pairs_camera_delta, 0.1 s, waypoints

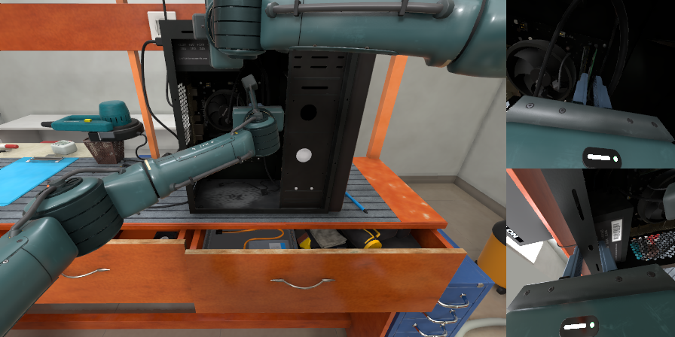R -71 -258 438, -29 -46 84, 0 88 48, 30. L 6 -158 619, -5 -47 88, 100 -3 4, 13. Base. Head 0 29. Camera 1360, 0 -88 -48

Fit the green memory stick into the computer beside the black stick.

R: position x=+0 y=-2 z=-1 rotation rx=-0.6 ry=-0.3 rz=-0.2 grip=-30 | L: position x=-3 y=-1 z=-8 rotation rx=+0.7 ry=+1.6 rz=+1.1 grip=-13 | base forward=+0 left=+0 turn_left=+0.0 | head pan=+0.0 tilt=-0.3
